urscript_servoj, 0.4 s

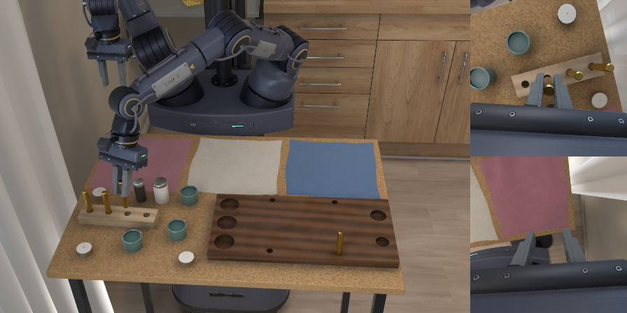R joints -15 -15 -7 121 -24 73 20, 291 -265 237, 9 0 -100, -10 -100 0, 40. L joints -36 70 7 49 -33 57 30, 591 -190 106, 32 -12 -94, -38 -92 -1, 13. Torso joints 571. Base. Camera 1626 215 1026, -79 -9 -61, -9 100 -3
servoj([-0.2603, -0.2673, -0.1201, 2.1165, -0.4142, 1.2765, 0.3426]) # right
rq_move(163) # right
servoj([-0.6317, 1.2300, 0.1217, 0.8576, -0.5804, 1.0026, 0.5220]) # left
rq_move(224) # left
set_torso([0.571])
set_base([0.000, 0.000, 0.0000])

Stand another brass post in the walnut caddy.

servoj([-0.5563, 1.1087, 0.1029, 0.9678, -0.5684, 0.9862, 0.5114]) # left
rq_move(235) # left
set_base([0.000, 0.000, -0.0001])
